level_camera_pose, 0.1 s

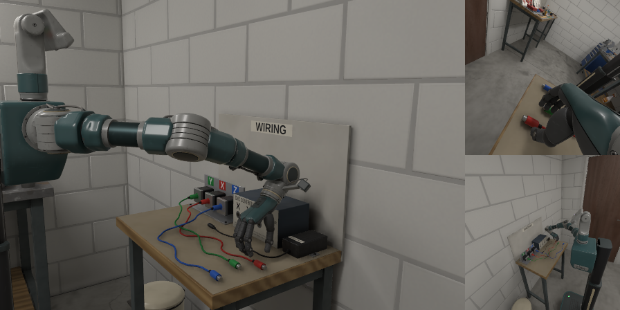R 72 408 945, 2 99 -16, -82 -7 -56, 44, tips 15 17 125, 21 76 125, 4 77 125, -12 77 121, -28 79 109. Base. Camera 459, 0 16 99, 100 -1 0
R518602486502599484418493444044t500500500i500500500m500500500r500500500l500500500 B500500500

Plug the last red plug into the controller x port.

R518605486502599484418493443033t500506500i500495500m500495500r500496500l501496500
